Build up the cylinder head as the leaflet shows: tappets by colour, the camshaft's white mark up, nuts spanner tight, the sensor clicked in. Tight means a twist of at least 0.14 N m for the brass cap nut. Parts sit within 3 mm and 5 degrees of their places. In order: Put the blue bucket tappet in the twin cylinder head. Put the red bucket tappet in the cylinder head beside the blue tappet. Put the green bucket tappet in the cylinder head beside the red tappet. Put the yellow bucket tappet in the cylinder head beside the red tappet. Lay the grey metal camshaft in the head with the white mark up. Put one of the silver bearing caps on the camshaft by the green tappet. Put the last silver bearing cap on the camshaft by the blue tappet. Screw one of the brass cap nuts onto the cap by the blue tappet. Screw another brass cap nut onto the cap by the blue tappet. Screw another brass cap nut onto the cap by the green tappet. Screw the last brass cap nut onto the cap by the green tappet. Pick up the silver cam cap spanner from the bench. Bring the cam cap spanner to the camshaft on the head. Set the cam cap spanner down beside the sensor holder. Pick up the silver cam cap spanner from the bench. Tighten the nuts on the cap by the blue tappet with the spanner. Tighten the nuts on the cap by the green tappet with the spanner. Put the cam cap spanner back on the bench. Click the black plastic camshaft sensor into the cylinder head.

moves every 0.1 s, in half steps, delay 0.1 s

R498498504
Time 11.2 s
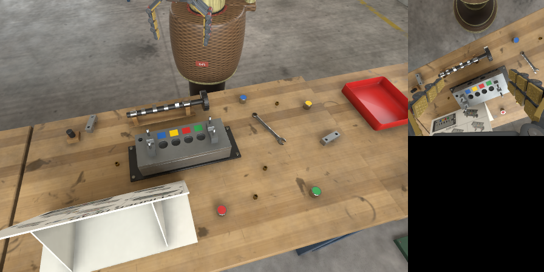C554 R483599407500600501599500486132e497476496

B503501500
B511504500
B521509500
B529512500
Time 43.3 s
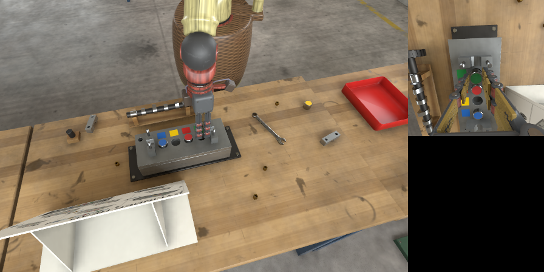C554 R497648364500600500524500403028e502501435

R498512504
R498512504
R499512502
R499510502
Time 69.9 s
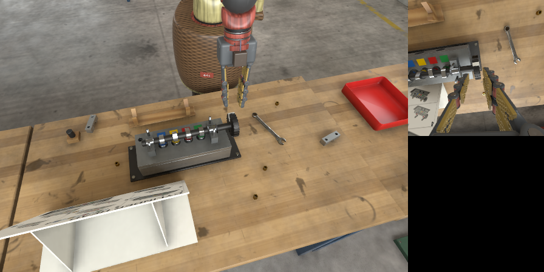C554 R521627375504598483599499517031e511483459

R501510503496488500500
hold
hold
hold
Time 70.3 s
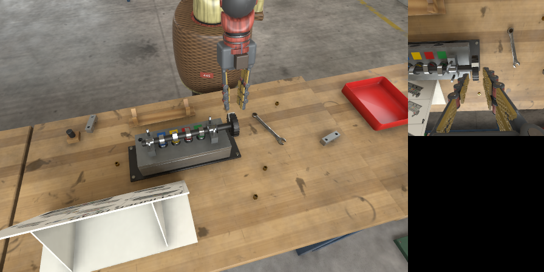C554 R522630375505598480597500525031e511484459

hold
R497498501
hold
hold
hold
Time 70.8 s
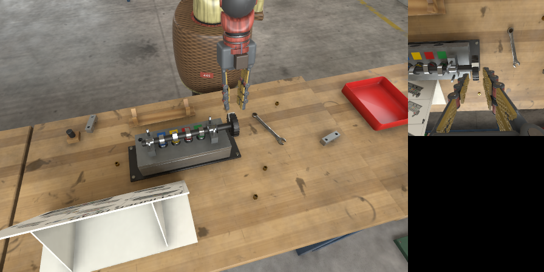C554 R521630375505598480597500525031e511484459

R497498501
hold
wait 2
R498510499502500501500
R500526496
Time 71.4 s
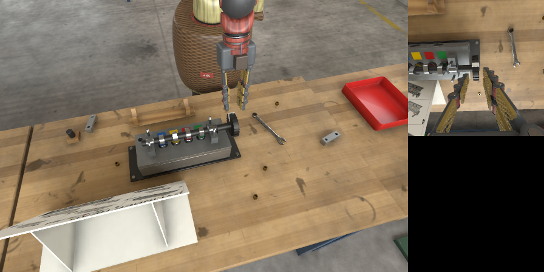C554 R521630375505598480597500525031e511484458

R501544492
R501550492
R500540496
R500522500500500500500
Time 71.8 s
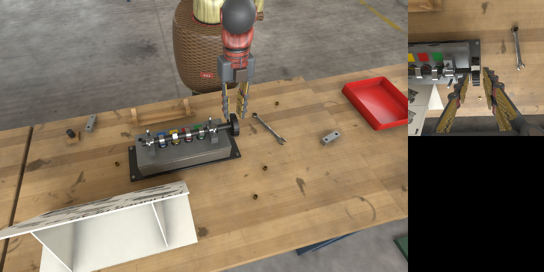C554 R522639372505598482597500525031e512488451

R499504502
hold
hold
R497498501500500500478
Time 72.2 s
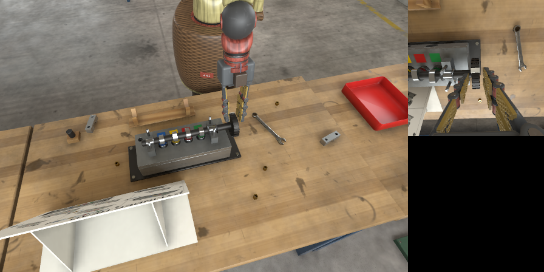C554 R522641372505598482597500525031e512490449

hold
hold
hold
hold
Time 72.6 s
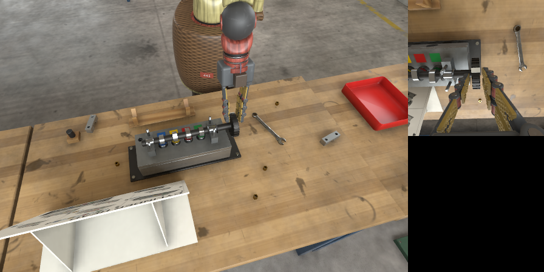C554 R522641372504598482597500525026e512490449

hold
hold
hold
hold
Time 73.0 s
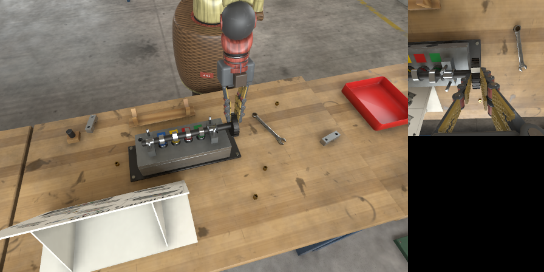C554 R522641372504598482597500525019e512490449

hold
R500496500506500500500
R501496498512500503500
R502496494522500505500
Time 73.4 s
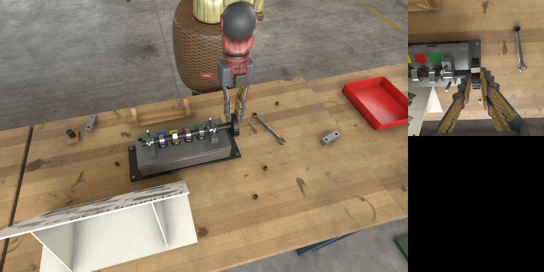C554 R522641372504599484597500524019e512490448

R502496490528498505500
R503496488532498507500
R503496488531498509500
R503498488531498509500
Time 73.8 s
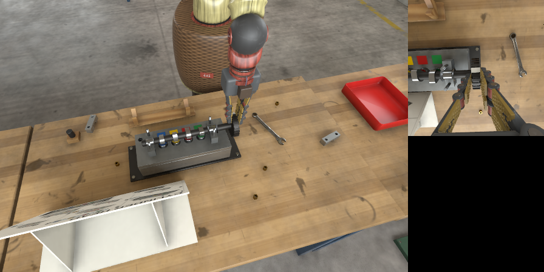C554 R522641370499600506597500524019e514494439

R502498490531498509500
R500500489532500507500
R500500489532498507500
R502502490531498509500
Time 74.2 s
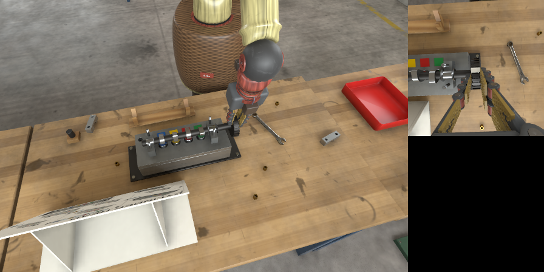C554 R523641367493595529597500524019e517503427

R502502490529498508500
R501502492522498505500
R500502496514498502500
R498500499506498500500
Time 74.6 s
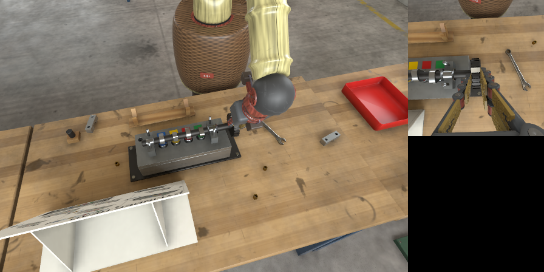C554 R524642365488587548597500524019e519516415

hold
hold
R499498502498498499511
hold
hold
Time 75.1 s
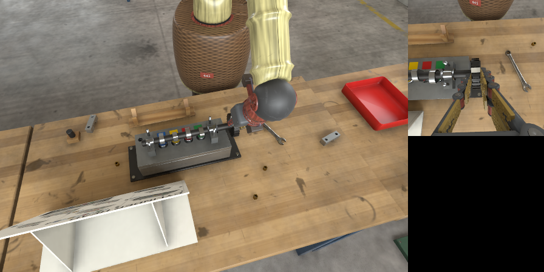C554 R524642365488586550597500524019e520518413

R499498502
hold
hold
hold
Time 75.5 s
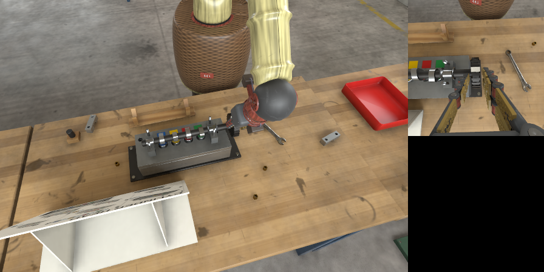C554 R524643365488586549597500525030e520518413

hold
R500484494
R504466484500500500540
R512444472498500499540
R524432469494498498540
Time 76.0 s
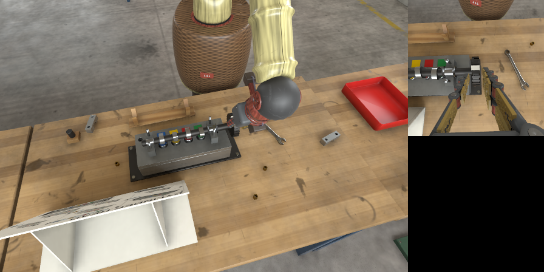C554 R525639362487586549597500525030e520517413

R560434475492496494540
R595450490488494493540
R621472505486492492540
R630488515482490490540
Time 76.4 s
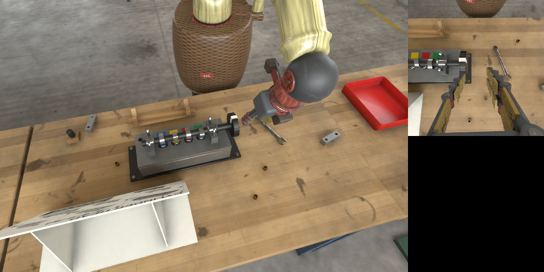C554 R539628358489590543596498528052e525513417

R632502522480488490500
R633510525480488490500
R629518528480488490500
R629526528479488489500
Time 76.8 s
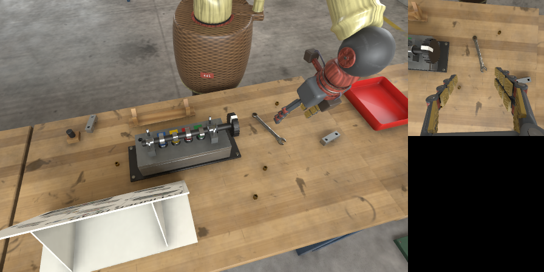C554 R566629362491595530593497537088e536509424

R626532531479488489500
R625540533479488489500
R620548529479488489500
R614558528480488492500
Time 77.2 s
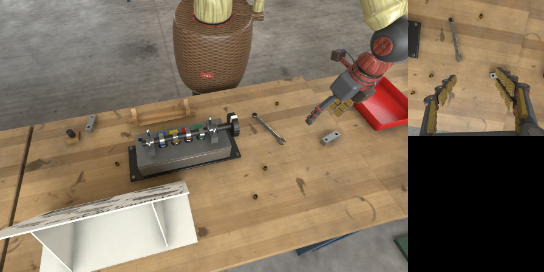C554 R592637368495599516589497545088e548508431

R598574526482488492500
R581584523483490493500
R550578515488492493500
R526562506492496494500
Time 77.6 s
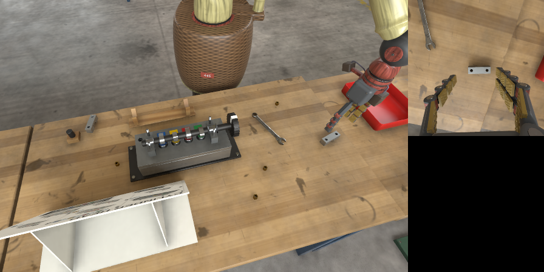C554 R611652372498600504586500552088e560515434

R506540502493498495500
R499522502
hold
R499500502
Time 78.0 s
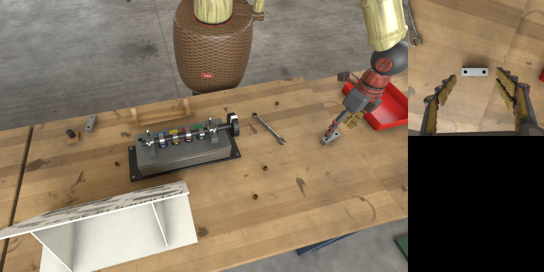C554 R613660372500600500585500553088e563519433

hold
hold
hold
R495508502500504500500
R493522501500508500500
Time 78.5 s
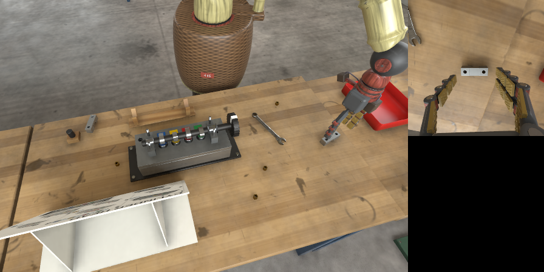C554 R613660372500600500585500553088e563520433

R493542501500508500500
R496548500
R497538503
R497520503
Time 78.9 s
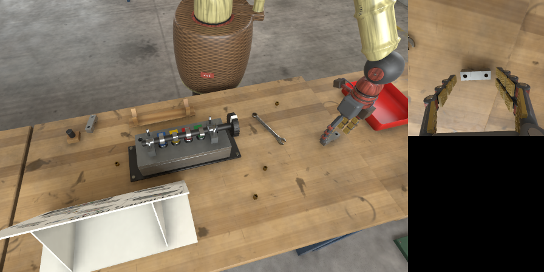C554 R612668372500600500587500549088e564524430

hold
hold
hold
R499496502500500500470
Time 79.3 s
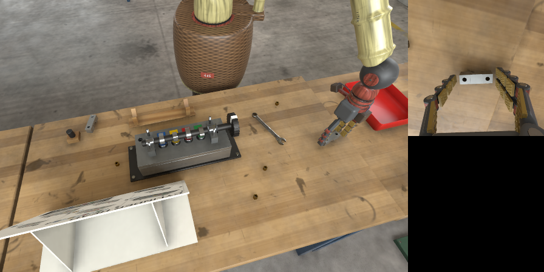C554 R612671372500600500587500549088e565526430

hold
hold
R498496504
hold
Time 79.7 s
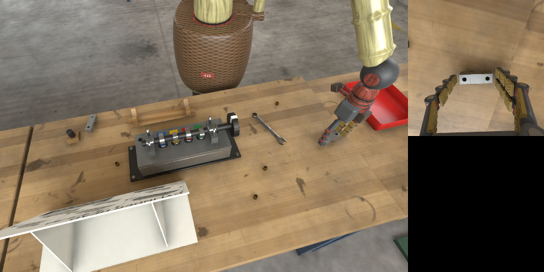C554 R612671372500600500587500549084e565526430

hold
hold
hold
hold
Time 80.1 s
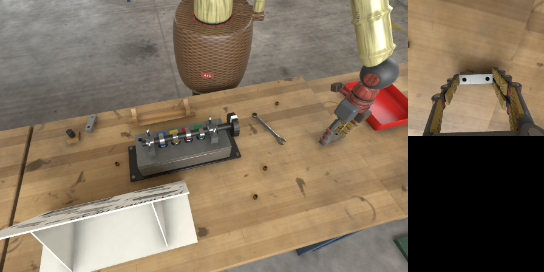C554 R612671372500600500587500549071e565526430

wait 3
R499494502
hold
hold
R499482502500502500500
R495464502500506500500
R485432500498516499500
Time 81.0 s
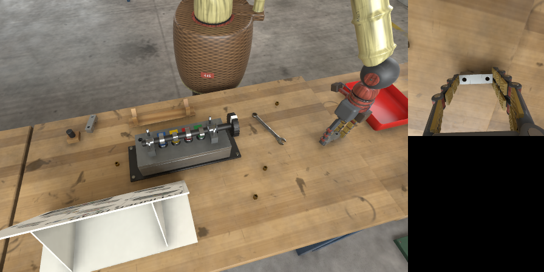C554 R612670372500600500587500549071e565526430

R469408502500528500500
R444394498500540500500
R419396497502548501500
R398408494502554501500
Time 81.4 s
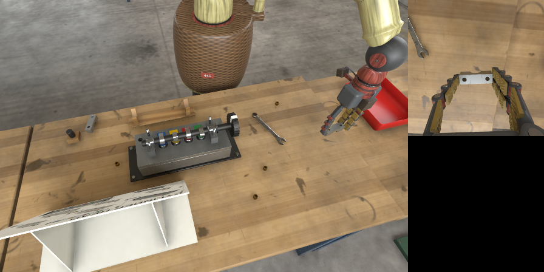C554 R607654372501600499594500533071e558514435

R388420494502556501500
R379434495502558501500
R374442495501560503500
R372450496501562503500
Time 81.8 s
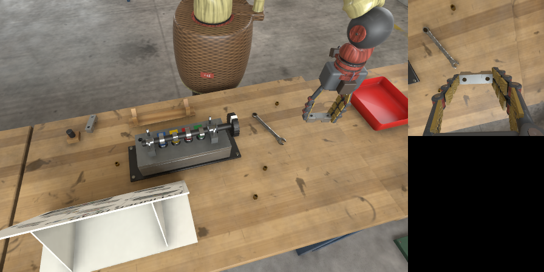C554 R582637370501600500599499490071e540498441

R370454495501564503500
R366460494502564501500
R364464493502562501500
R362470492499562502500
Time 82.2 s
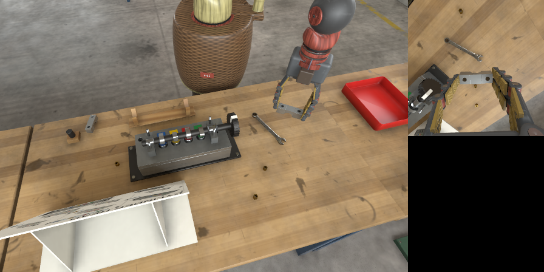C554 R560629369501600500588499453071e529493445

R362476492499560502500
R363482495501558503500
R363490495501556503500
R368502495501552503500
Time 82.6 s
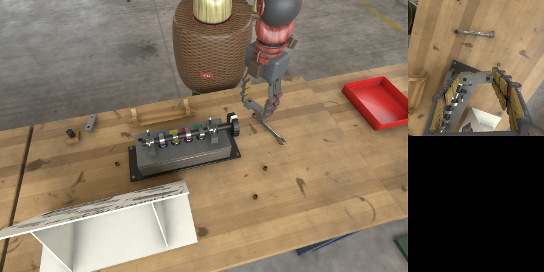C554 R533625368501600500561499421071e517489448

R377516494499546502500
R405530495499536502500
R435538499499526502500
R467536501501516503500
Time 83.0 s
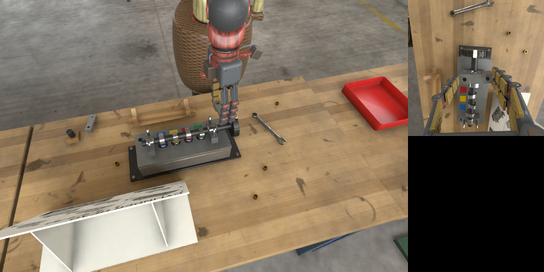C554 R509628366501600500533500406071e508490446

R484530502499510502500
R496516500
R497506503
R497500503
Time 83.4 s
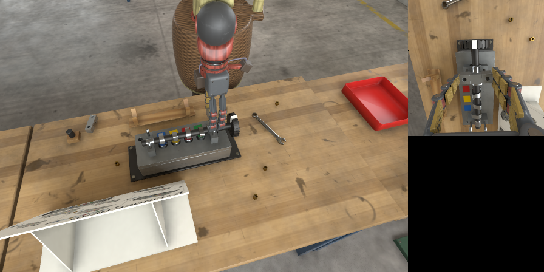C554 R505634366500600500525500403071e506492442

hold
R499498502
hold
hold
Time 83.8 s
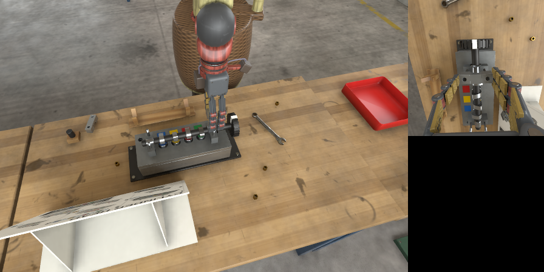C554 R505635366500600500525500403071e506493442

hold
R497500503
R497502503
R497504503
R499504502
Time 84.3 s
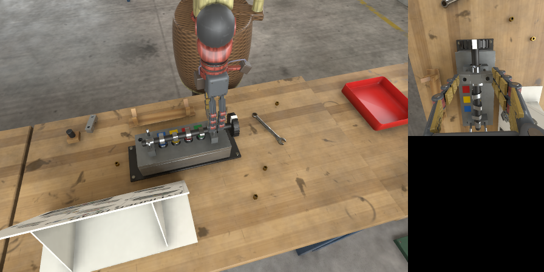C554 R505635366500600500525500403071e506493442

R499506502
R499506502
R498506504
R498504504
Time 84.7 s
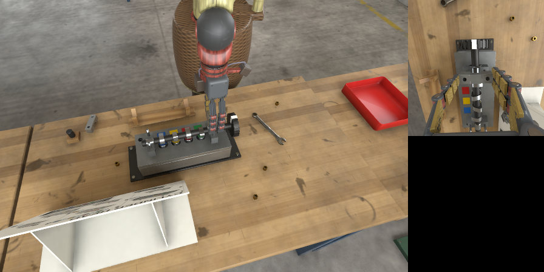C554 R505637366500600500525500403071e506494441

hold
hold
Re499500482
hold
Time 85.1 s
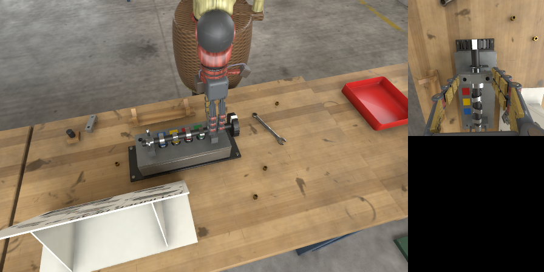C554 R505638366500600500525500403071e506494440

hold
hold
R497502501
R497508501
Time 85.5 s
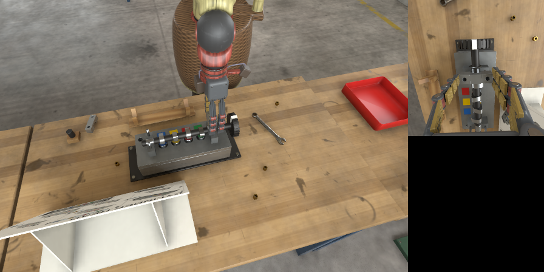C554 R505638366500600500525500403071e506494440

R498514504
R498518504
R498520504
R499518502
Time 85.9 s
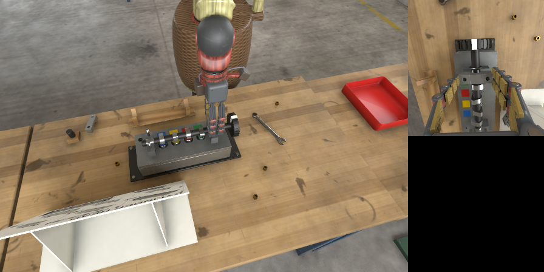C554 R505641366500600500525500403071e506495438

R499512502
R499506502
hold
hold
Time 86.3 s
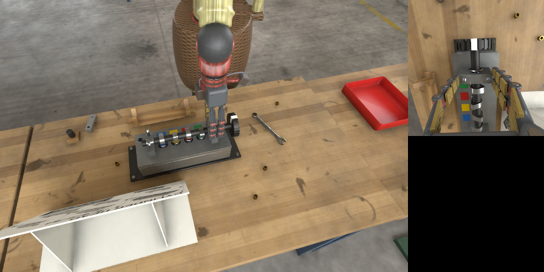C554 R505645366500600500525500403071e506497436

R499498502500500500510
hold
hold
hold
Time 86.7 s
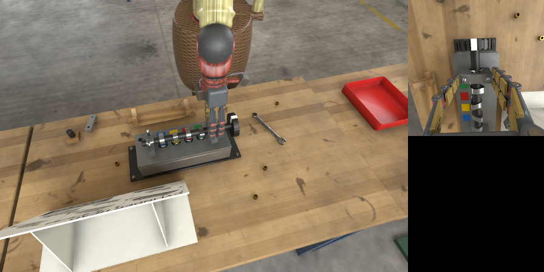C554 R505645366500600500525500403071e506497436

R497498503
hold
hold
hold
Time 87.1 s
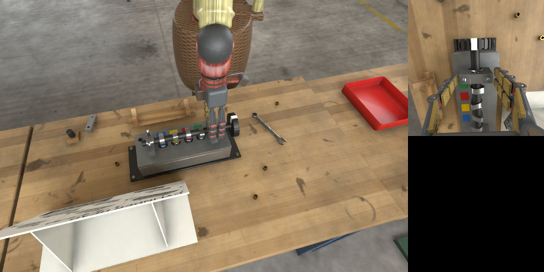C554 R505645366500600500525500403081e506497436

R499480502500500500507
R498462504
R492434503500490500500
R477420508500478500500
R441420512500458500500
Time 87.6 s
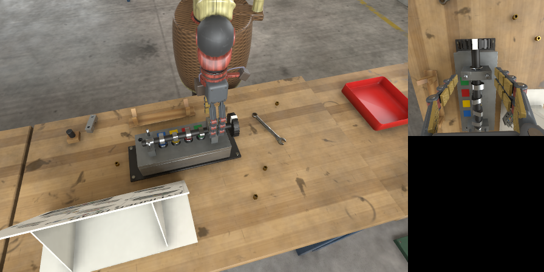C554 R505639366500600500527500404086e506494440

R404438523500440500500
R377460529500428500500
R368476530502420501500
R366490531501414503500
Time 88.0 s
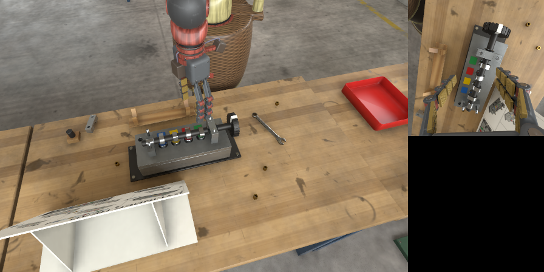C554 R488626369501600499561499421088e499488449

R366498531501410503500
R365506532501408503500
R363512532500406504500
R365518532500404504500
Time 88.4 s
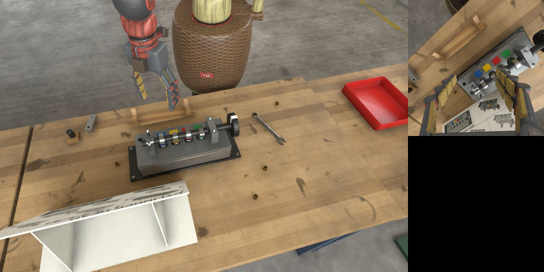C554 R462625375501600500596499471088e488488451

R365522532500402504500
R368526531501402503500
R368530530501402503500
R370536530500406504500
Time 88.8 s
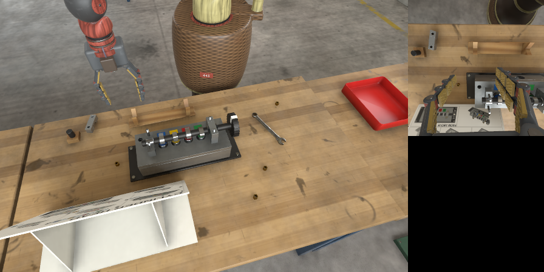C554 R435630381501600500593499537088e475492450

R375542530500408504500
R379552530500412504500
R384562528498416504500
R401576524499424502500
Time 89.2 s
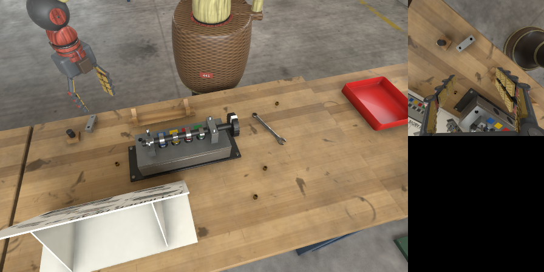C554 R409638387501600500551499586088e460501448

R422582520501432503500
R452576512500448504500
R475560507498466504500
R495538502498480504500
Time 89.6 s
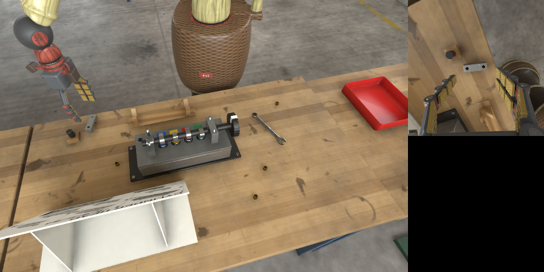C554 R392654391501600501506499600088e447513444

R501522503499490502500
R500506500499496502500
hold
R502498501
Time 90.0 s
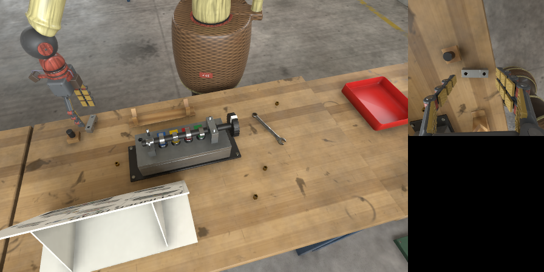C554 R391660391501600500496500600088e445517443

hold
hold
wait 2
R504496500
hold
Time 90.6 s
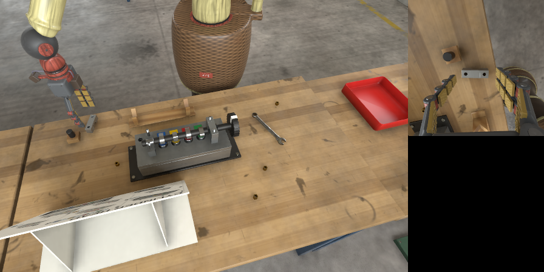C554 R391660391500600500496500600088e445517443

hold
R504496502
hold
hold
R504508500500504500500
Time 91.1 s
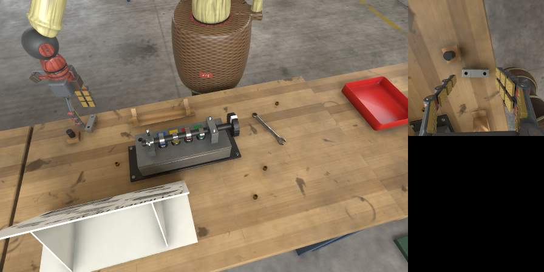C554 R391660390500600500496500600088e445517443

R507522499500508500500
R507540499500508500500
R504546500
R504538502
